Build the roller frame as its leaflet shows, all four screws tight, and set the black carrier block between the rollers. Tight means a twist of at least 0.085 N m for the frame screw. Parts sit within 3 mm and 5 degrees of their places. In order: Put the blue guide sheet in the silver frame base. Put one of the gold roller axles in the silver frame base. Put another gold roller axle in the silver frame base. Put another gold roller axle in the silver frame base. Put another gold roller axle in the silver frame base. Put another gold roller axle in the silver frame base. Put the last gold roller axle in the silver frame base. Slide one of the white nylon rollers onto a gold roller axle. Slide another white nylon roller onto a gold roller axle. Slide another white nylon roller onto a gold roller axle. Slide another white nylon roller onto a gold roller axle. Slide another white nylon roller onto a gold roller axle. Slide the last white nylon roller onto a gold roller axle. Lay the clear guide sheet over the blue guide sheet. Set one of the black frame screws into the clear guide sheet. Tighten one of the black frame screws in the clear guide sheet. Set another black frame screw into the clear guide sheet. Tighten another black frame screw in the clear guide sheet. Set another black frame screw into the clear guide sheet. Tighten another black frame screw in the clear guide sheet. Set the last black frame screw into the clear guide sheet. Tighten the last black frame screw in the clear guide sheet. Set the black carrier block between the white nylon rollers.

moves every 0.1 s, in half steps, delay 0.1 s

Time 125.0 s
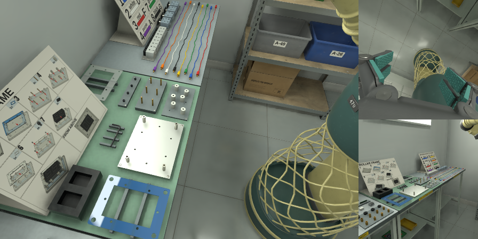C551 R619591310501600500503500600112e581532425

hold
B503500505
B510500518
B518501534
R495502496 B526501548
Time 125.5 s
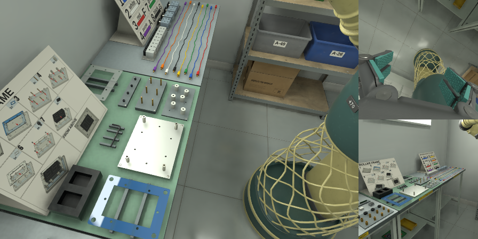C551 R619590306501600499497501600112e574532418

R498502495 B532502556
B536502564
B536502564
B534502561
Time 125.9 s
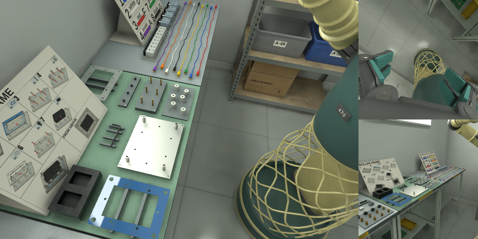C551 R619591289501600500478500598112e555532391

B529502552
B522501539
B514500523
hold
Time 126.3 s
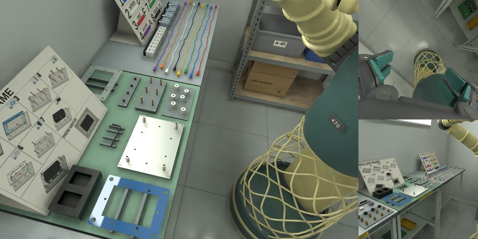C551 R621591279501600500467500594112e545532372

R500498504
hold
R500500500
hold
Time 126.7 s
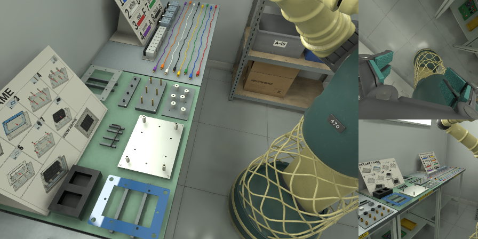C551 R621591279501600500466500594112e544532372

hold
hold
hold
hold
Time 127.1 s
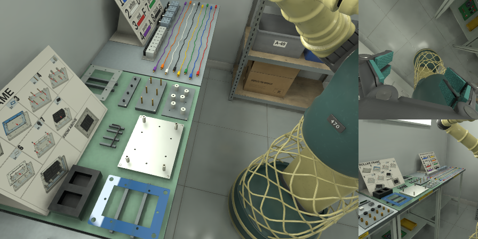C551 R621591279501600500466500594112e544532372

R486506503500500500460
R469516506500502500460
R443528510500510500460
R425536513500522500460
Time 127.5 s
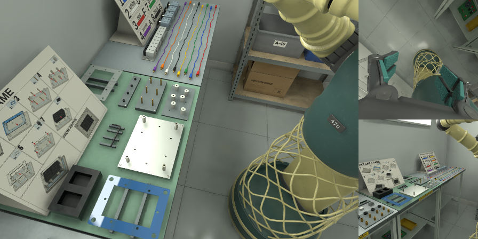C551 R614594280501600500470500595073e541534376

R412540516500534500472
R405544518500542500500
R403546517499544502500
R406546516499546502500
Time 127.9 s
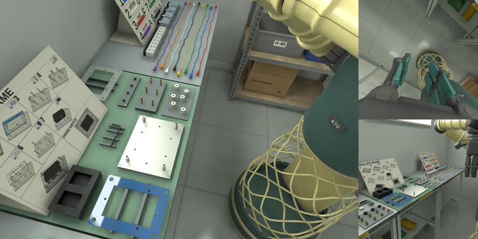C551 R593604284501600500499500600045e533538388

R406546516499546502500
R405546518500546500500
R405546518500546500500
R404546515499544502500
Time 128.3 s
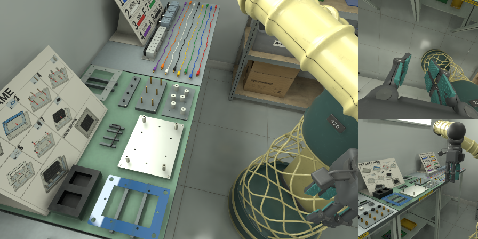C551 R572615288501600500534500594045e528542399

R404544515499544502500
R406544516499546502500
R405546518499546502500
R405546518500544500500
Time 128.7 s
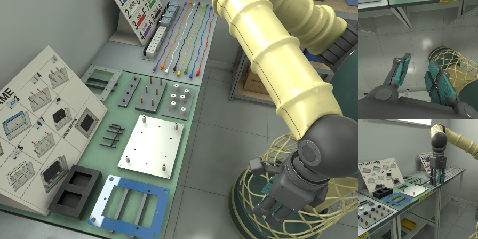C551 R550625292501600499565500576045e525546408

R404546515500544500500
R404546515501546503500
R406546516501546503500
R406544516499544502500
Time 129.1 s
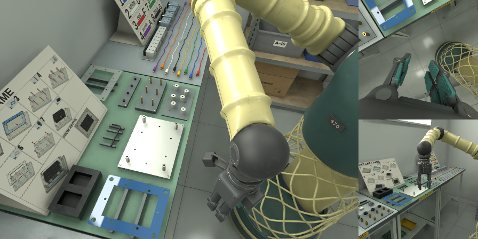C551 R531635295501600500585499553045e523550412

R403546517499544502500
R405546518499546502500
R406546516499546502500
R409544513499544502500
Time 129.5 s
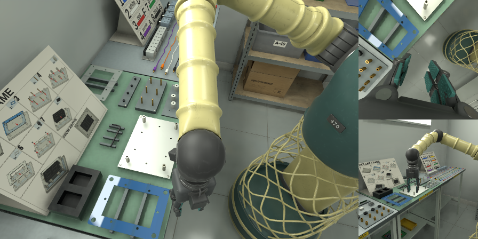C551 R507647299500600500599500516045e520557415

R425548511500544500500
R447548507500544500500
R472540503501538503500
R494528499501526503500
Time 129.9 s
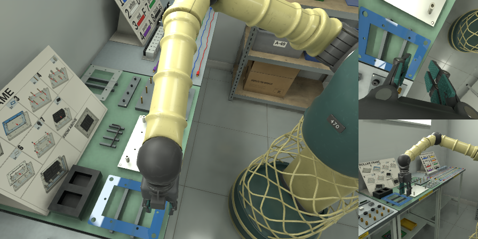C551 R495657302501600500599499484045e518562414

R501514498499514502500
hold
hold
hold
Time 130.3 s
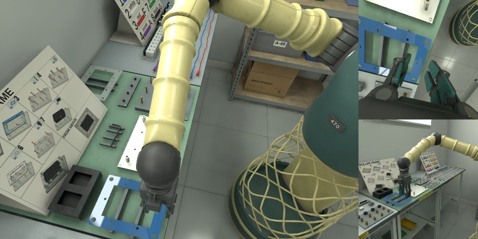C551 R495659302500600500597500478045e518562413

hold
hold
R501512498
R502526494
R503538493
